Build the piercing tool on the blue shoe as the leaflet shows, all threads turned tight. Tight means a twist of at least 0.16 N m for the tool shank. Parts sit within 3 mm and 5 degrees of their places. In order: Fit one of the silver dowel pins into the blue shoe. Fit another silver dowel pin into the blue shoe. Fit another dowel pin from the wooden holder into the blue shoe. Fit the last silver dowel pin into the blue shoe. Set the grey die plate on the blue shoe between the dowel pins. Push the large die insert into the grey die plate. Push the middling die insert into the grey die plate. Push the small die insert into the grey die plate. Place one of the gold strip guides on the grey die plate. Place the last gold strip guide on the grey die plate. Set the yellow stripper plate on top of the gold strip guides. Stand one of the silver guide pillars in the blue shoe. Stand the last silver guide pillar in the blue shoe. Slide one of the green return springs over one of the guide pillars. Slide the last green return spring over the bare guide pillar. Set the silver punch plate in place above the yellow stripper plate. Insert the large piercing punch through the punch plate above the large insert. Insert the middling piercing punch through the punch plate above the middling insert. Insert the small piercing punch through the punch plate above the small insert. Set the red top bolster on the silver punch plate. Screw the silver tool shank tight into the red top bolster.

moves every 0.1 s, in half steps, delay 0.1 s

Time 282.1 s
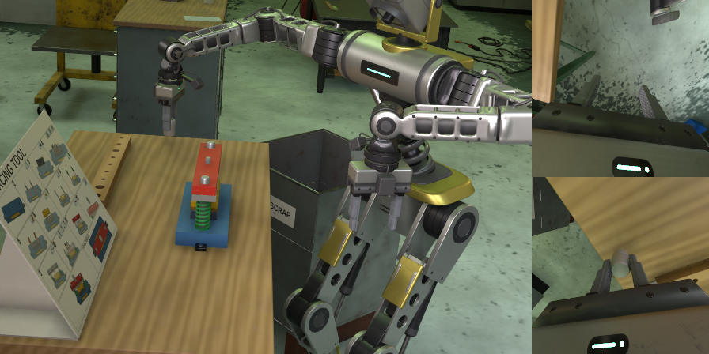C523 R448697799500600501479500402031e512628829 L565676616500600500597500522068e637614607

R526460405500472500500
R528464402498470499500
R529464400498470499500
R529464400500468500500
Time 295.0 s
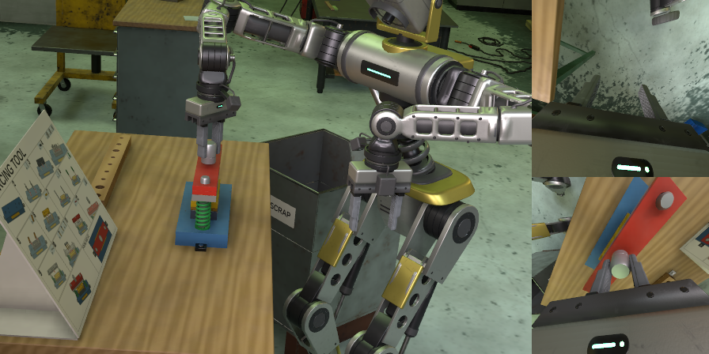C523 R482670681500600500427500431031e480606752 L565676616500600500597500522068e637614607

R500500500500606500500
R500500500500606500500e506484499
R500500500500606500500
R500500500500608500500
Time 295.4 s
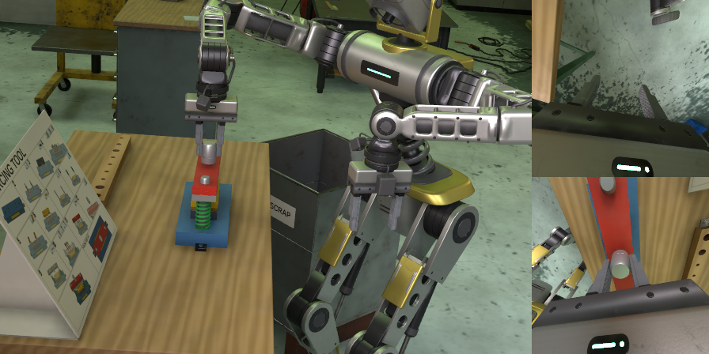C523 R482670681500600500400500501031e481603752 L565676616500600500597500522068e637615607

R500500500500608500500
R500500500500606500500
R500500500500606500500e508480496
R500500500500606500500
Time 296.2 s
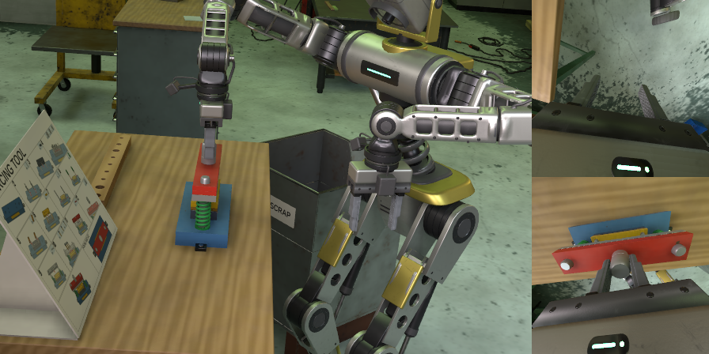C523 R482670681500600500500500600031e483597750 L565676616500600500597500522068e637615607

R500500500500606500500
R500500500500606500500
R500500500499604502500
R500500500499596502500
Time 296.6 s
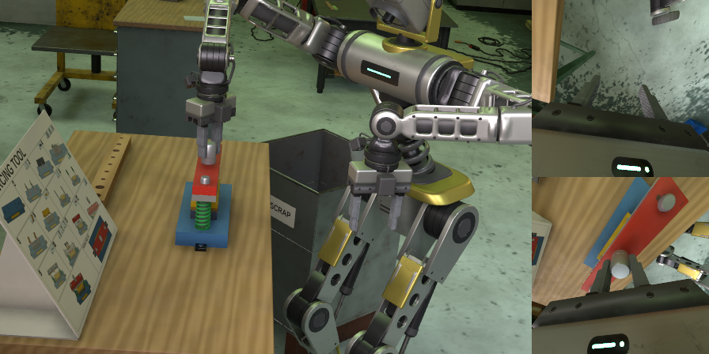C523 R482670681500600500571500571031e485593749 L565676616500600500597500522068e637614607

R500500500500584500500
R500500500500568500500e513482492
R503502500500550500510e531460480
R500500500500528500508e531460480
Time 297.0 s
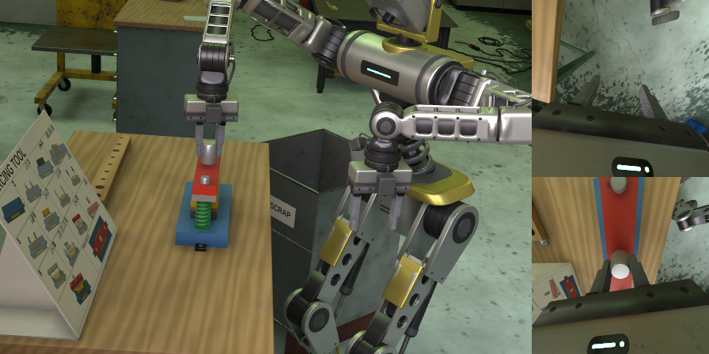C523 R482670681500600500599500517031e488589748 L565676616500600500597500522068e637615607

hold
hold
hold
hold
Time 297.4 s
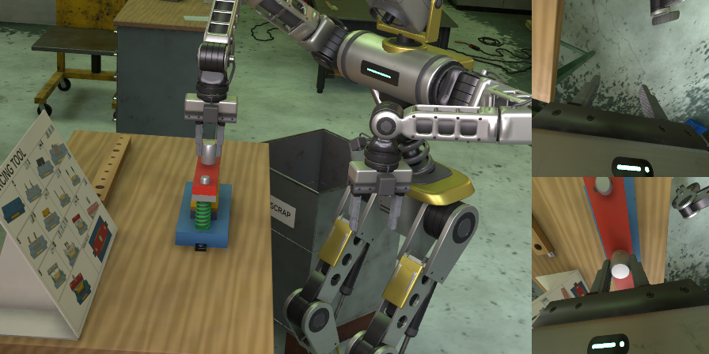C523 R482670681500600500600500504039e492584745 L565676616500600500597500522068e637615607

R500500500500496500500
R500500500500482500500
R500500500500464500500
R500500500500444500500
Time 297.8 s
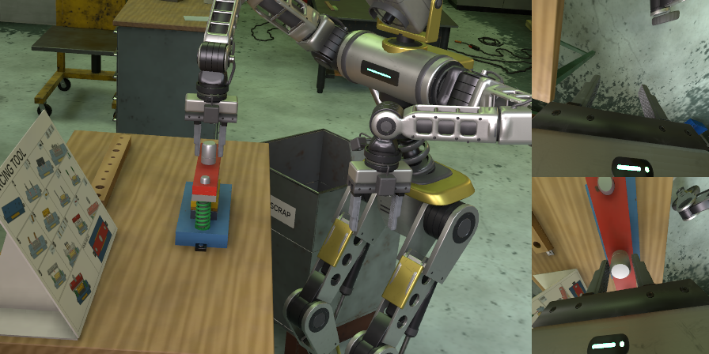C523 R482670681500600500600500510039e491584746 L565676616500600500597500522068e637615607

R500500500500426500500
R500500500500412500500e476534517
R500500500500402500500
R499502502500396500500
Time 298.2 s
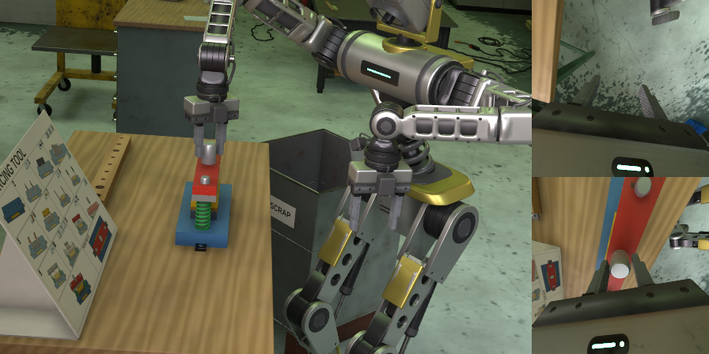C523 R482670681500600500582500557039e488589748 L565676616500600500597500522068e637615607

R500500500499394502500
R500500500500396500500
R500500500500396500500
R500500500500396500500
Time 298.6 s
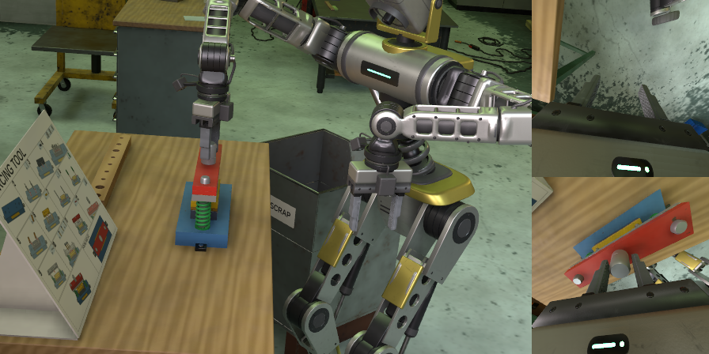C523 R482670681500600500520500598039e484594750 L565676616500600500597500522068e637615607

R500500500500394500500
R500500500500394500500
R500500500500396500500e494512501
R500502500500396500500
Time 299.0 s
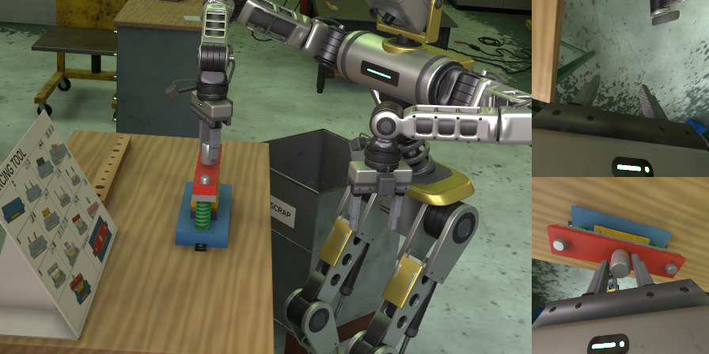C523 R482670681501600500446500584039e482599751 L565676616500600500597500522068e637615607

R500500500500394500500
R500500500500394500500
R500500500500396500500
R500500500500396500500e497508500
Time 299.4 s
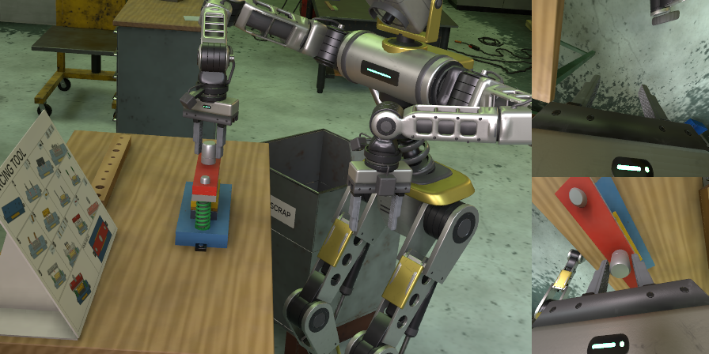C523 R482670681500600500403500522039e481602752 L565676616500600500597500522068e637615607

R498500499500396500500
R500500500500394500500
R500502500500396500500
R500500500500406500500
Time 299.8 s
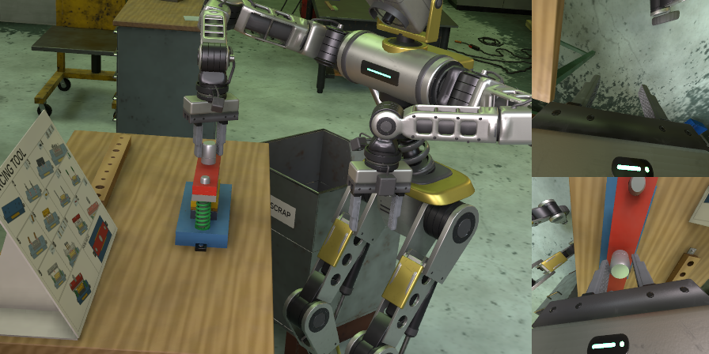C523 R482670681500600500414500449039e480604752 L565676616500600500597500522068e637615607

R500500500500418500500
R500500500500434500500e500500500
R500500500500450500500
R500498500500472500500
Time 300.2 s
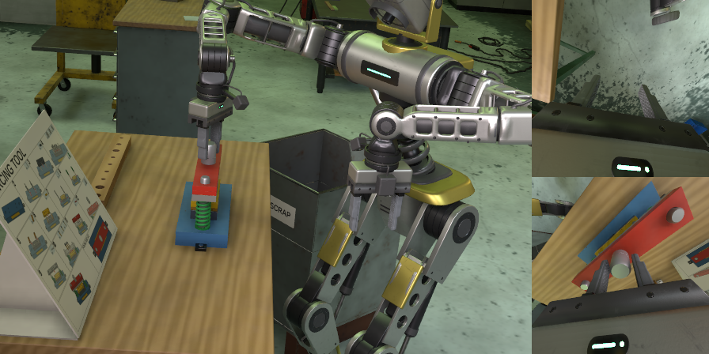C523 R482670681500600500459500409039e480606752 L565676616500600500597500522068e637615607

R500500500
hold
R500500500500500500484
hold
R500500500
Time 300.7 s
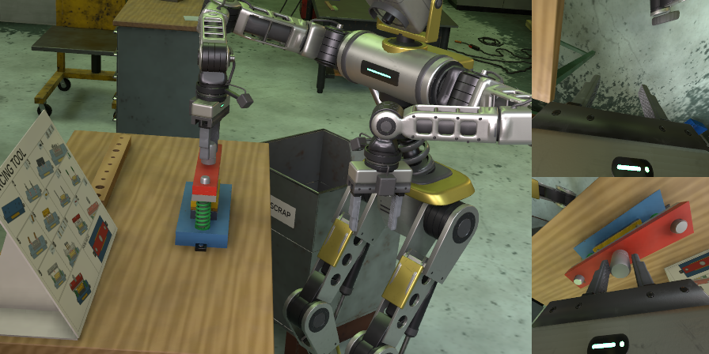C523 R482670681500600500471500404039e480606752 L565676616500600500597500522068e637615607

hold
hold
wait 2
R500500500500502500490
hold
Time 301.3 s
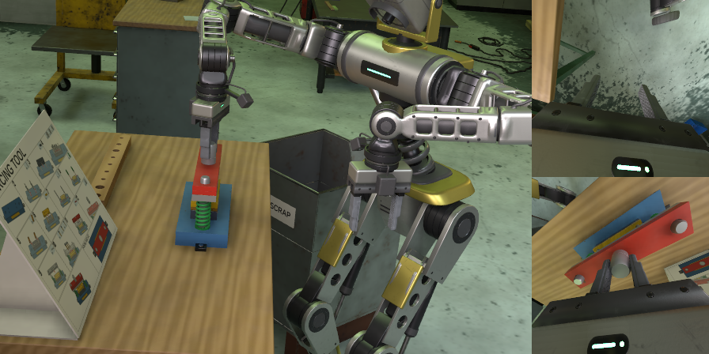C523 R482670681500600500471500404031e480606752 L565676616500600500597500522068e637615607

hold
R500500500500518500500
R500500500500538500500
R500500500500558500500
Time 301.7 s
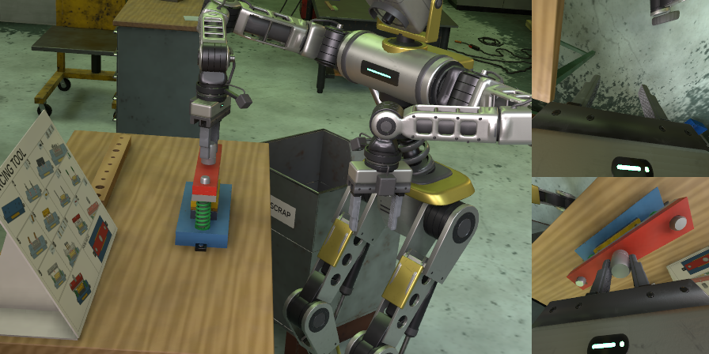C523 R482670681500600500462500408031e480606752 L565676616500600500597500522068e637615607

R500500500500572500500
R500500500500588500500
R500500500500600500500e505486496
R500500500500604500500
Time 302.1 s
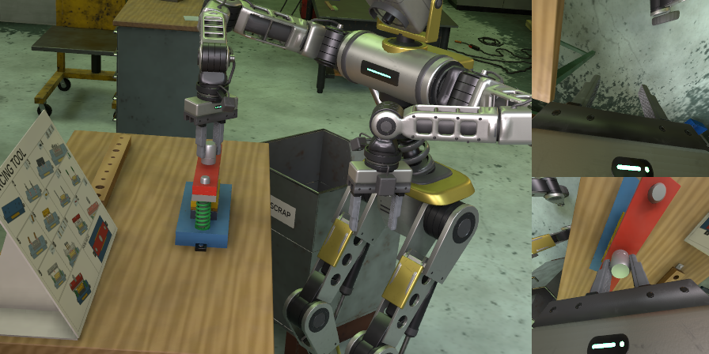C523 R482670681500600500418500442031e480605752 L565676616500600500597500522068e637615607

R500500500500604500500
R500500500500606500500
R500500500500606500500e506482495
R500500500500606500500
